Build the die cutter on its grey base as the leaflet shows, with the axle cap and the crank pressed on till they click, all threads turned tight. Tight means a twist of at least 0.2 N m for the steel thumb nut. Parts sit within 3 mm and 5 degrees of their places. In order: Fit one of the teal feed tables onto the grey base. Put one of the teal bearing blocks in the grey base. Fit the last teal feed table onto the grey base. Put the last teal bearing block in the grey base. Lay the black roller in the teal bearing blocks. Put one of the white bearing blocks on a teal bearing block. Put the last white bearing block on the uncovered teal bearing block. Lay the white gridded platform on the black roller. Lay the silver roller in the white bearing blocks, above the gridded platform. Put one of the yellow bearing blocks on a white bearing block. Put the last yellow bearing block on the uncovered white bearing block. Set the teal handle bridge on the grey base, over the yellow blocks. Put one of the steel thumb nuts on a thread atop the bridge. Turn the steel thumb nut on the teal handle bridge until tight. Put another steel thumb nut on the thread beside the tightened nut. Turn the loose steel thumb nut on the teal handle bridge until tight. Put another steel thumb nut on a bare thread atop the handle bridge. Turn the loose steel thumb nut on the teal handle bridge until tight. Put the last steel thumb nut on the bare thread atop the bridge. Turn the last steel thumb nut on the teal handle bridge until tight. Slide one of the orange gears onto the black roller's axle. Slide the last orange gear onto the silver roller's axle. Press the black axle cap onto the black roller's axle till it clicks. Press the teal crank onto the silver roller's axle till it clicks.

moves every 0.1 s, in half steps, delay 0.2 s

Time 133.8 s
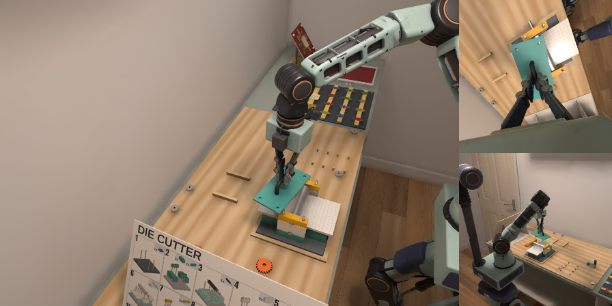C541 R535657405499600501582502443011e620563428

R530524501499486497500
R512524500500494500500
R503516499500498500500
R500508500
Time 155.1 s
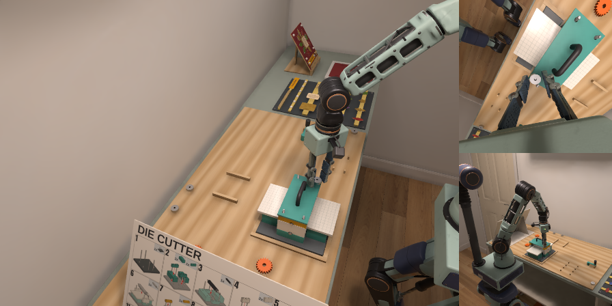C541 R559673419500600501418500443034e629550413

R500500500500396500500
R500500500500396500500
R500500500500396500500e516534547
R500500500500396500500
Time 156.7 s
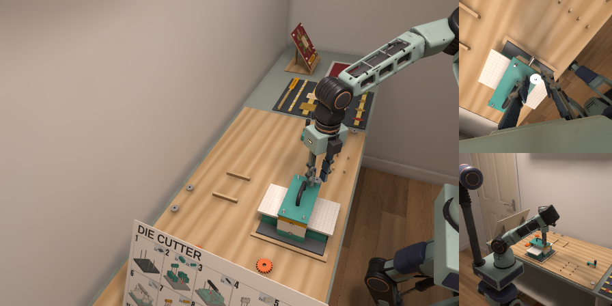C541 R559673419500600500582500557034e640582448

hold
hold
R500500500500502500466
hold
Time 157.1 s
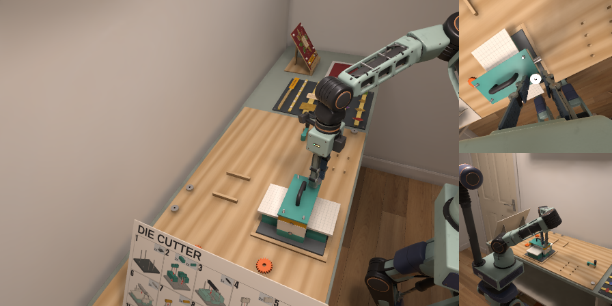C541 R559673419500600500564500577034e640584449

hold
hold
hold
hold
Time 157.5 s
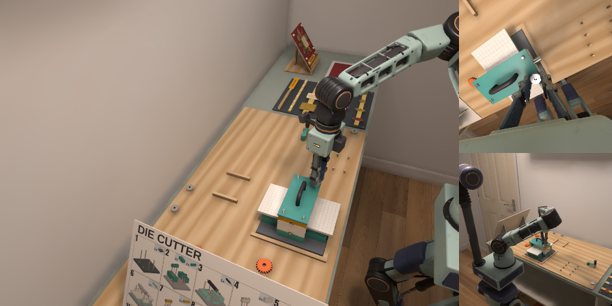C541 R559673419500600500564500577024e640584449

R500500500500522500500
R500500500500564500500e498478487
R500502500500594500500
R498502499500604500500
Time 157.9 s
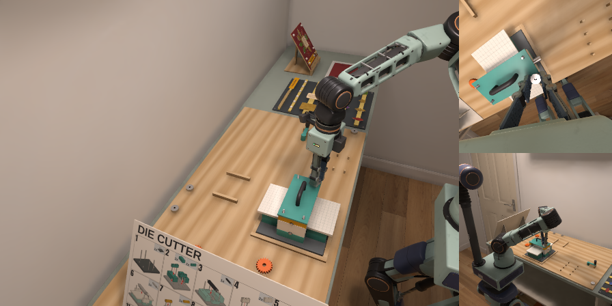C541 R559673419500600500574500567023e640581447

R498502499500604500500e495458469
R498502499500604500500
R498502499500604500500e492458467
R498502499500604500500
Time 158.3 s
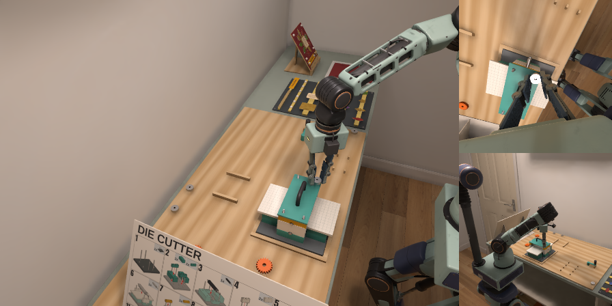C541 R559673419500600500600500496023e638572440

R498502499500604500500
R498502499500606500500e489460459
R498502499500604500500
R498502499500602500500
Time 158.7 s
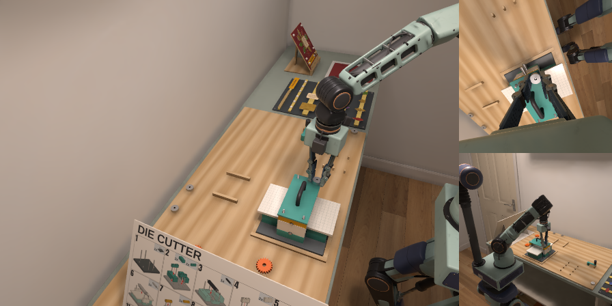C541 R559673419500600500568501427023e636562432

R498502499500602500500e483466458
R498502499500606500500
R498502499500604500500
R498502499500604500500e483476458
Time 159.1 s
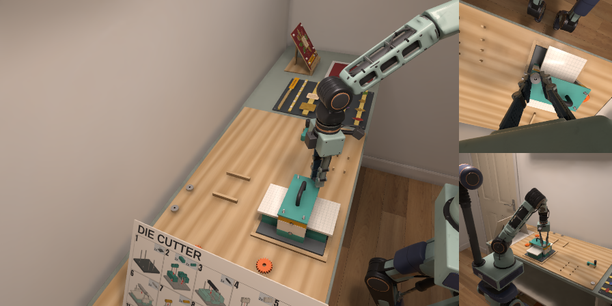C541 R559673419500600500496500400023e633555422

R498502499500602500500
R498502499500604500500
R498502499500604500500e484484465
R498502499500604500500
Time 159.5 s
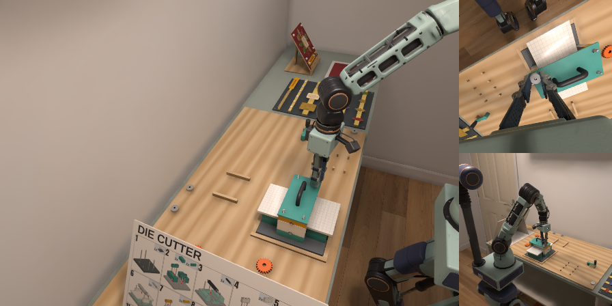C541 R559673419500600500427500432023e629549412

R498502499500602500500
R498502499500604500500e486490473
R498502499500604500500
R498502499500604500500
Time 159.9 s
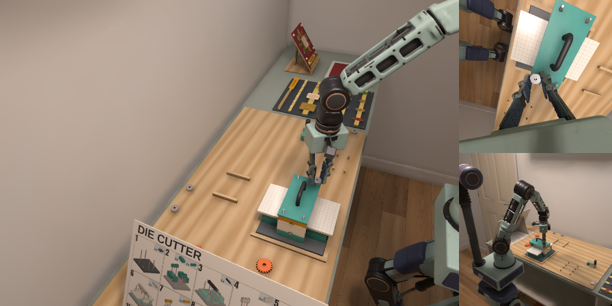C541 R559673419500600500400500504023e625547405

R498502499500602500500
R498502499500604500500e490496482
R498502499500604500500
R498502499500604500500
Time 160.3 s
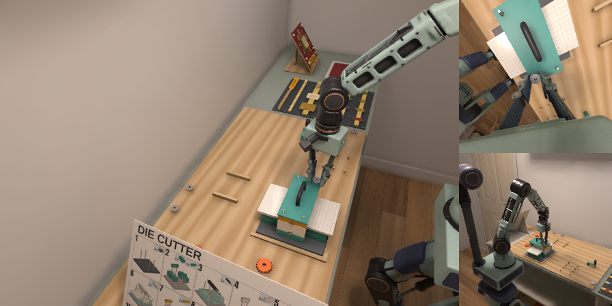C541 R559673419500600500432499573023e623545400

R498502499500580500500
R498502499500538500500
R498502499500510500500
hold
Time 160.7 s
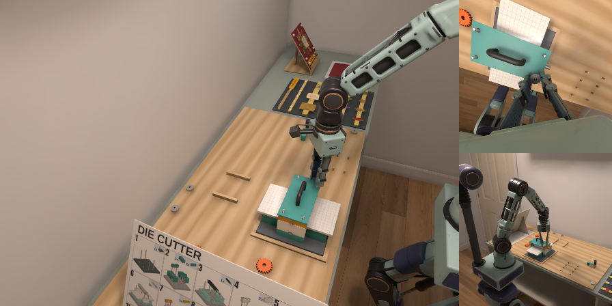C541 R559673419500600500491500600023e621544397

hold
R498502499500498500511
hold
R501502498
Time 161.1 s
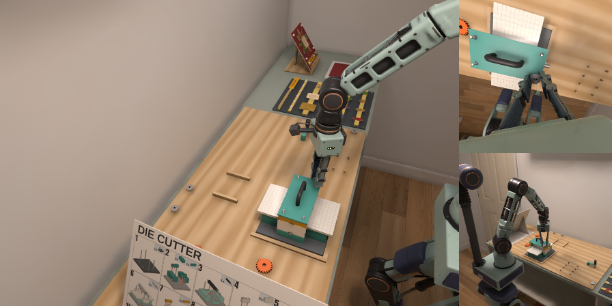C541 R559673419500600500493499600023e621544397

hold
R502500501500476500500
R500500500500434500500
R500502500500406500500e512506523
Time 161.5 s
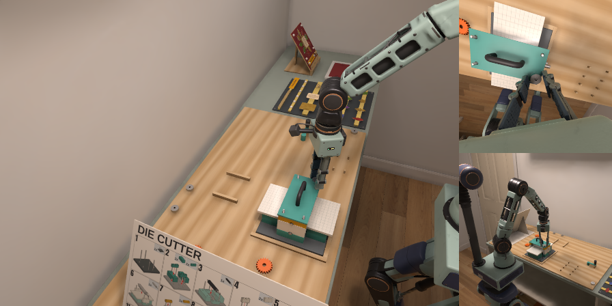C541 R559673419500600501490499600035e621544397

R500502500500398500500
R502500501500396500500
R500498500500396500500
R500500500500396500500e512508530
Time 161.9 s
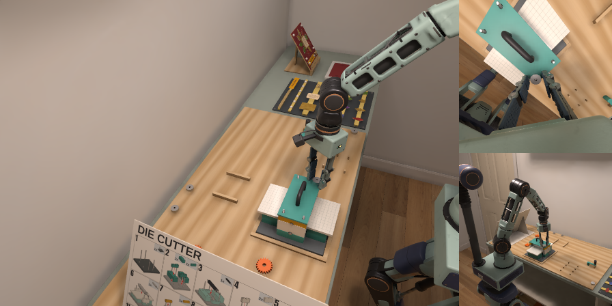C541 R559673419499600500429499570034e623546401

R500500500500398500500
R500500500500398500500
R501500498500396500500e515514534
R500500500500396500500
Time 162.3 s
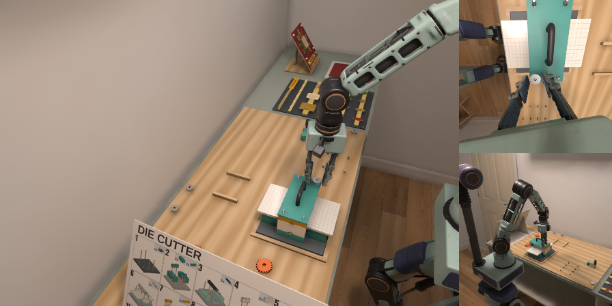C541 R559673419499600501400499500034e626547407

R501500503500396500500
R500500500500396500500e517522542
R500500500500396500500
R500500500500396500500
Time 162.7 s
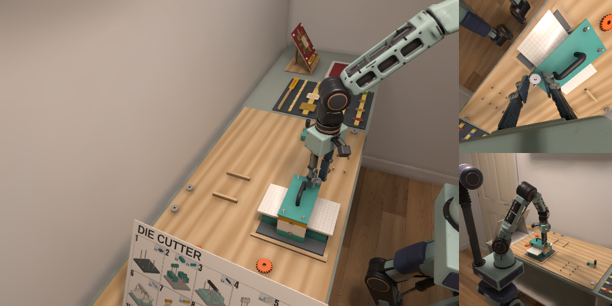C541 R559673419499600500430500429034e630551415

R500500500500396500500e516530547
R500502500500398500500
R499500502500396500500e515536549
R500500500500398500500
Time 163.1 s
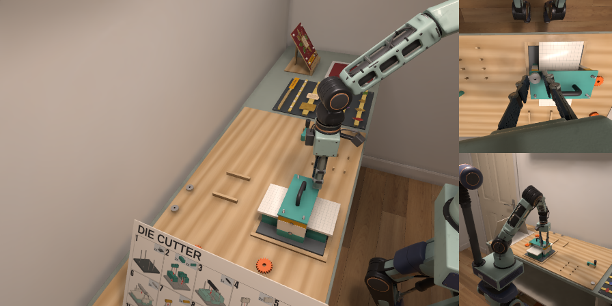C541 R559673419499600500501500400035e634557425

R500500500502396501500e513540545
R500500500502396501500
R500500500501396498500
R500500500501396498500e509546540
